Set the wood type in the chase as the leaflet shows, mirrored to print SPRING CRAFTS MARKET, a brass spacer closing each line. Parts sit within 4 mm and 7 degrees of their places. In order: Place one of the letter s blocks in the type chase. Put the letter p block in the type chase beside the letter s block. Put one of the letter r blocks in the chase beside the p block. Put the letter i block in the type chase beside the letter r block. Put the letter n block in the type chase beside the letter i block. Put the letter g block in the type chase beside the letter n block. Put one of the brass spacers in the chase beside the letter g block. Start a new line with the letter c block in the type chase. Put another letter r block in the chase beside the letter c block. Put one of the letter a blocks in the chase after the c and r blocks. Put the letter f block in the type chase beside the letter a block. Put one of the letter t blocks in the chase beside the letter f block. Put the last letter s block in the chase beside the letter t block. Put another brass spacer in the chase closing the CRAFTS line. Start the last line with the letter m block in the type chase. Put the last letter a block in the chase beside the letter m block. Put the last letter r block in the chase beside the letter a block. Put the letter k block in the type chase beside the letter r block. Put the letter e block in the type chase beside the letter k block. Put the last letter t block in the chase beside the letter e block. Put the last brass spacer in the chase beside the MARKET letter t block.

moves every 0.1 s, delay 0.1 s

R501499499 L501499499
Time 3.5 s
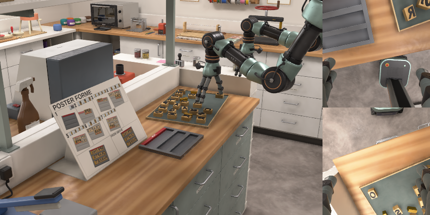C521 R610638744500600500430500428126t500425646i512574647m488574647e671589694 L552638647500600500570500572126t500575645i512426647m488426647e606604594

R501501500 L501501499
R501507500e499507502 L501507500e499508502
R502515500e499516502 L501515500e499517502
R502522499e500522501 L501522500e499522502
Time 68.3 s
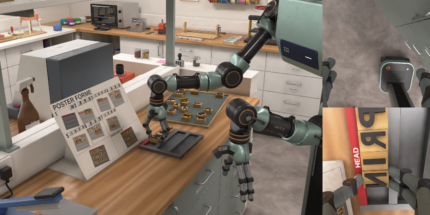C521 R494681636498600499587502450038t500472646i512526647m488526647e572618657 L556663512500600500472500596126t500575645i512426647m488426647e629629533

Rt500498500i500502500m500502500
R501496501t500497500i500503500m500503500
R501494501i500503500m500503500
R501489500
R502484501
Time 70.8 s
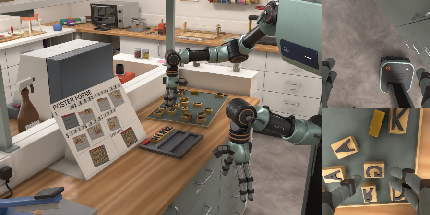C521 R513673716500600499461499408045t500468646i512531647m488531647e593607721 L556663512500600500472500596126t500575645i512426647m488426647e629629533

R502499499501500500500
hold
hold
hold
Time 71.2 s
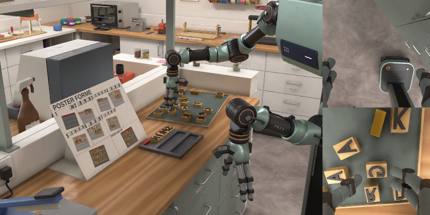C521 R514673716500600500460500408045t500468646i512531647m488531647e593607722 L556663512500600500472500596126t500575645i512426647m488426647e629629533

hold
hold
R501498498
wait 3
R502505500t500498500i500502500m500502500
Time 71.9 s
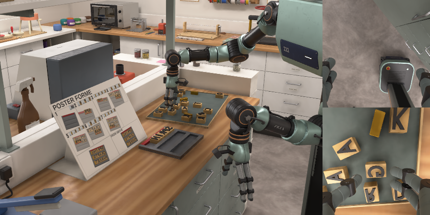C521 R513673716500600500460500408045t500468646i512531647m488531647e593607721 L556663512500600500472500596126t500575645i512426647m488426647e629629533

R502512500
R501516500
R501515500
R501511500
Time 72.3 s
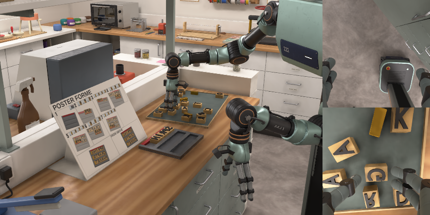C521 R514677716500600500460500408048t500467646i512532647m488532647e593609719 L556663512500600500472500596126t500575645i512426647m488426647e629629533

R501506499
R502502500
hold
R501499500
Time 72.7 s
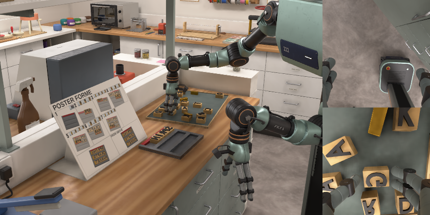C521 R514681716500600500460500408049t500466646i512532647m488532647e593611718 L556663512500600500472500596126t500575645i512426647m488426647e629629533

hold
R501499499t500505500i500495500m500495500
Rt500506500i500494500m500494500
R501500499
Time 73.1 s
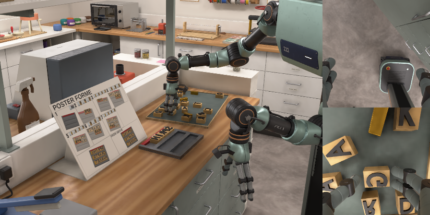C521 R513681716500600500460500408048t500467646i512532647m488532647e592611717 L556663512500600500472500596126t500575645i512426647m488426647e629629533

Rt500506500i500494500m500494500
Rt500502499i500498499m500498499
Rt500506498i500496499m500496499
Rt500510497i500493498m500494498
R502497500t500512497i500492498m500492498
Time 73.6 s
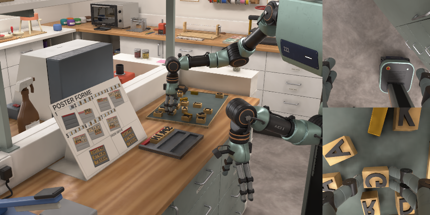C521 R513681716500600500460500408039t500471646i512527647m488527647e592611717 L556663512500600500472500596126t500575645i512426647m488426647e629629533

R502493500
R501488500m500492498
R501484500i500491498
R501482500
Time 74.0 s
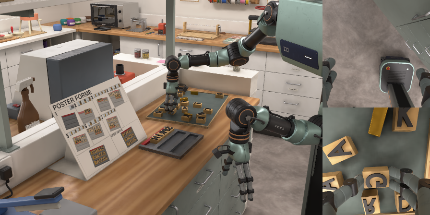C521 R513679716500600500460500408038t500473646i512527647m488527647e593610718 L556663512500600500472500596126t500575645i512426647m488426647e629629533

R501482498499499500500
R500485494500497500500
R499488486500494500500
R496492475501489500500
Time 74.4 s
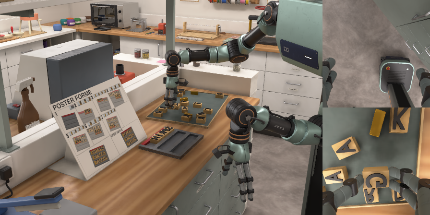C521 R513673716500600500461500408037t500473646i512527647m488527647e593607721 L556663512500600500472500596126t500575645i512426647m488426647e629629533

R495496464501484499500
R494499451502478499500
R494499442503474500500
R495498434503470501500
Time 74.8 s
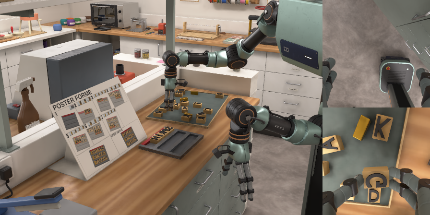C521 R511671704501600501479501402037t500473646i512527647m488527647e589614712 L556663512500600500472500596126t500575645i512426647m488426647e629629533

R496498434502470501500
R495499434502470501500
R493499433502469501500
R490499435503470501500
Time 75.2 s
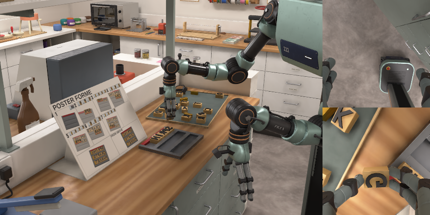C521 R508671673498600505527505404037t500473646i512527647m488527647e586624688 L556663512500600500472500596126t500575645i512426647m488426647e629629533

R486499435503469501500
R480499439502470502500
R476499445501472502500
R475499457501476502500
